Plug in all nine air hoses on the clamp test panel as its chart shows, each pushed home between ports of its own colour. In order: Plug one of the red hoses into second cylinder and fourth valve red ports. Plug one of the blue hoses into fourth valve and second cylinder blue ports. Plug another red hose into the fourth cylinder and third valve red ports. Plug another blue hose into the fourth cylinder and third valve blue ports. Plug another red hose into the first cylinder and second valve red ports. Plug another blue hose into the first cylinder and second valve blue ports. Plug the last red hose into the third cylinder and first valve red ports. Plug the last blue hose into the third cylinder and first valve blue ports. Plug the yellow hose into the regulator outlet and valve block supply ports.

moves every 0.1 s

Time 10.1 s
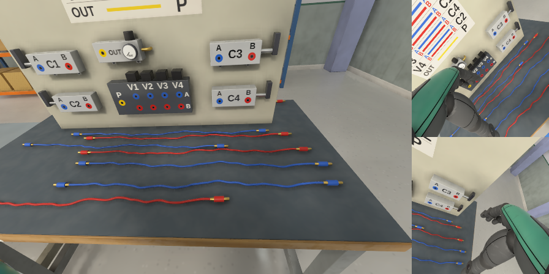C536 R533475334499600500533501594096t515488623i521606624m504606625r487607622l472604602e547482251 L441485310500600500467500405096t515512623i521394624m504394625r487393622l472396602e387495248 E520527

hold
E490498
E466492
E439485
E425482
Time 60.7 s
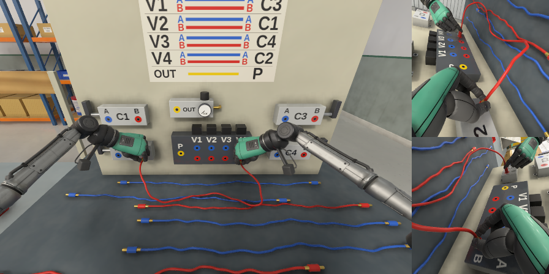C527 R532597383498583555400499499000t516539624i517556626m506544566r490540558l479540553e591564287 L441593383500583556400499501000t519462624i517446626m507457565r490459558l479460553e403568282 E500522

R503504512 L498505512
R501503507m500501498r500501499l500501499 L499504508
R500502502 L499502503i507538477m500499499r499499499l500499499
R499501498 L500502499
R498500496r499501499 L500501497
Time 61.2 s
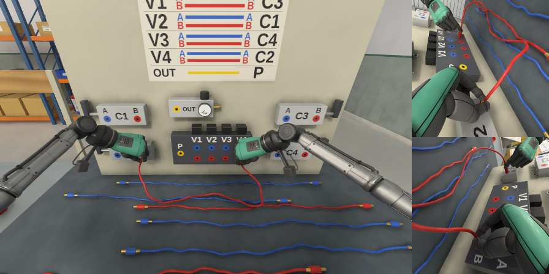C527 R532596381499583556400499499000t516540624i517556626m506545563r490541557l478542551e593564283 L441593381499583556400499500000t518462624i517446626m507455563r490457556l478459551e401568278 E500522

R499500496 L500501497
hold
hold
Rr500501500 Lt503465482
R499499498t504532483i507466481m500500501 L501500499t503469485i507533481m500501501r500500501l500500501
R499498498t502515493i503483492m500498504r500498502l501499503 L501499500t501485494i503516492m500499504r500500502
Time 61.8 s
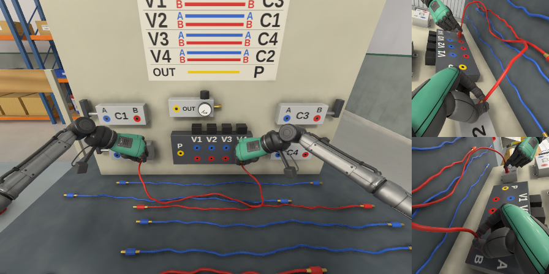C527 R532596380499583556400499500000t515540624i516556626m506545563r490542556l478542551e594564282 L441593380499583556400499500000t516462624i516446626m507455562r489457556l478459551e400568276 E500522

R499494496t500495499i500503498m500497507r500498505l501497505 L500496498t499503500i500496499m500501509r501502506l501502504
R501488493t500489500i499508499m500499510r500499505l500498504 L500493496t499509501i499490500m499501510r500502509l501502507
R508478489500502501500t501489500i499509499r500500504l500499503 L499486493500499499500t499510501i498490500r500502507
R519473487501505500500r500500502l500500502e520488489 L496480491501497500500t499508501i498491500r500500504
R533485490502510499500t500497500i499503500r500500502e526490482 L490480490502494501500t499503500i499497500m500500501r500500502l500500502
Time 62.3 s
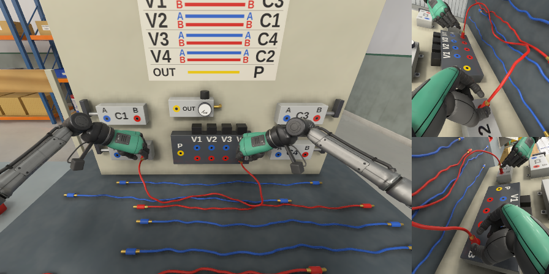C527 R534590377500582557400499502009t515529624i516564625m506543573r490541562l478539556e599561280 L440590378499583556400500499009t515470625i516436626m506456573r490460565l478461558e398567275 E500522

R546502494502514499500t500500501r500500502l500500502e527496476 L483485490503491501500r500500501
R551515498502516499500r500500502e525500475 L477496492503489500500t500499500i500501500
R551519500503517499500t500501500r500500502l501500502 L474506495503489500500
R551520499503517498500i500499501r500500502 L474515497503490501500e485501481
R551516499503517498500 L476517499503490501500
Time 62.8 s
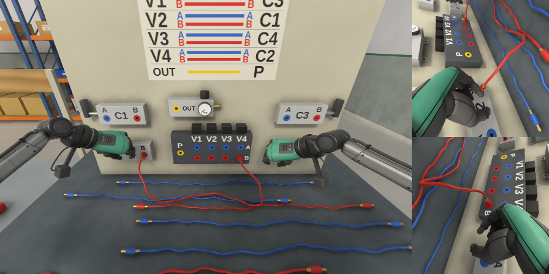C527 R562594375519579558405500531011t515529624i515565625m506543574r490540565l479539559e612560267 L428588374487579560402499480011t515471625i515435625m506456574r490460566l478461559e389567266 E500522

R553512497502517498500i500499500 L477518498503490501500
R554508495502516498500 L476518497503490501500
R554503493503516498500 L476517496503490501500
R554502493503517499500 L477518497503490501500
R553505494503517499500 L480521500503489501500
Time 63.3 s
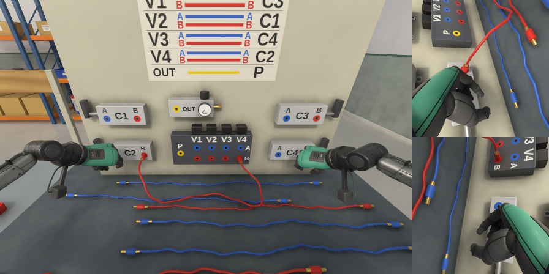C527 R591598373538576552419501558010t515529624i515564625m506543574r490540566l479539560e619558256 L415597373475576560408499462011t515471625i515435625m506456574r490460566l478461559e384568257 E500522

R551510497503517498500 L485525503503490501500
R543518501502514498500 L491525505503492501500
R532524505502510498500 L495522506502494501500
R518524507501505499500 L498517506501496501500
R507520507 L499512504
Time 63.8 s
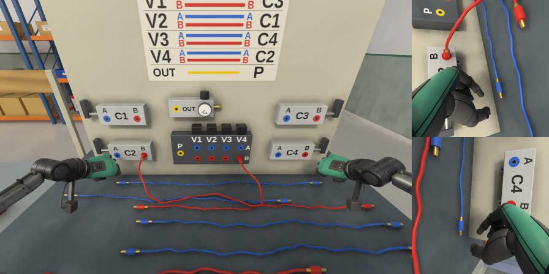C527 R611608373550573545433500574010t515529624i515564625m506543574r490540566l479539560e620560253 L410609375466573559413500450011t515471625i515435625m506456574r490460566l478461559e385572256 E500522

R501510504 L500506502
R500503501
hold
hold
L500500500
